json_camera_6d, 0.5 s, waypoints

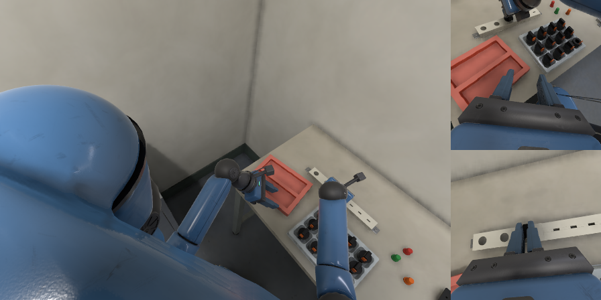R 456 155 848, 56 9 82, 59 65 -48, 12. L 168 167 754, 73 47 50, -11 80 -59, 49. Base. Camera 1603, 0 -59 -80
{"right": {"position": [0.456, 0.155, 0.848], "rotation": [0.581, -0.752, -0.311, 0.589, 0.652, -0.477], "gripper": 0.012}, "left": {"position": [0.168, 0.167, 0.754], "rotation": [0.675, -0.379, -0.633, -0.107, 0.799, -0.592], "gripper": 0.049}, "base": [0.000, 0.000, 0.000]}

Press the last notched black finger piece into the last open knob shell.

{"right": {"position": [0.441, 0.178, 0.781], "rotation": [0.582, -0.751, -0.313, 0.588, 0.654, -0.476], "gripper": 0.000}, "left": {"position": [0.168, 0.167, 0.754], "rotation": [0.675, -0.379, -0.633, -0.107, 0.799, -0.592], "gripper": 0.049}, "base": [0.000, 0.000, 0.000]}
